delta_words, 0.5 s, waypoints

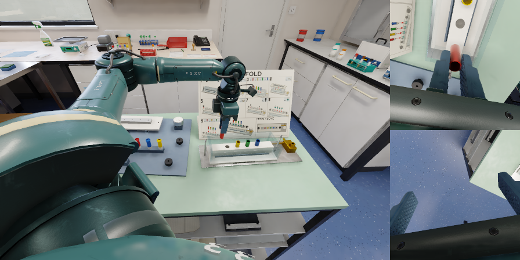R 356 72 71, 0 100 0, -68 0 74, 110. L 101 368 449, -1 100 0, 7 0 -100, 15. Base. Head 47 40. Camera 514, 0 64 77, 100 0 0

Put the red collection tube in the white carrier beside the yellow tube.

R right 0 L right 28 down 30 near 1 ccw 1 close 15 B500500500 E499500
